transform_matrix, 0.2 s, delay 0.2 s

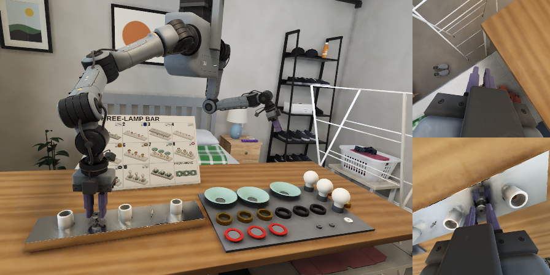R 87 -721 60, -1 0 -100, -87 -50 1, 24. L 438 301 171, 48 13 -87, -4 -98 -17, 14. Base. Camera 571 -1133 446, -37 89 -26, 91 40 8
right matrix: 0.499 -0.867 -0.008 0.087 -0.867 -0.499 0.002 -0.721 -0.005 0.006 -1.000 0.060; gripper: 0.024
left matrix: 0.879 -0.043 0.475 0.438 -0.117 -0.985 0.127 0.301 0.463 -0.168 -0.871 0.171; gripper: 0.014
base: 0.000 0.000 0.000

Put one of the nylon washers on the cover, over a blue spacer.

right matrix: 0.498 -0.867 -0.007 0.087 -0.867 -0.498 0.001 -0.721 -0.004 0.006 -1.000 0.050; gripper: 0.020
left matrix: 0.879 -0.043 0.475 0.437 -0.118 -0.985 0.127 0.301 0.462 -0.168 -0.871 0.171
